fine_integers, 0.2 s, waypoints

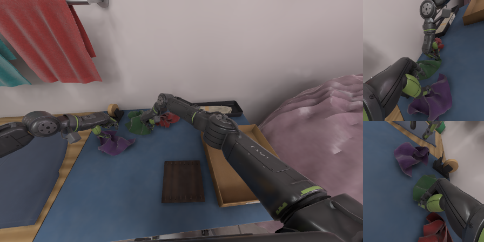R 567 155 809, -1 1 -100, 19 98 1, 0, tips 15 40 125, 17 51 125, 6 45 63, -10 43 56, -22 42 51. L 467 299 909, 15 -11 -98, -80 57 -19, 20, tips 15 -23 124, 15 -71 126, 6 -44 74, -10 -40 66, -22 -39 60. Base. Head -3 46. Camera 103 -1 1344, 69 -4 -72, -5 -100 0
56666,15482,80860,-2956,-31120,-212,0,1521,3971,12531,1666,5091,12545,630,4478,6274,-1000,4316,5570,-2184,4177,5075,46747,29918,90947,-13989,27078,-2627,1979,1517,-2253,12407,1519,-7107,12568,630,-4357,7449,-979,-4009,6600,-2159,-3906,5970,0,0,0,-507,8051

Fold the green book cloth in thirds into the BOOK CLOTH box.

56830,15622,83064,-2902,-31154,-105,0,1737,6303,11609,2072,2923,11603,632,4455,6283,-1013,4344,5556,-2144,4177,5069,46103,29610,91034,-13955,27096,-2701,1927,1530,-2314,12376,1467,-7096,12577,597,-4314,7430,-987,-3957,6606,-2123,-3914,6028,37,-58,-2,-507,8051
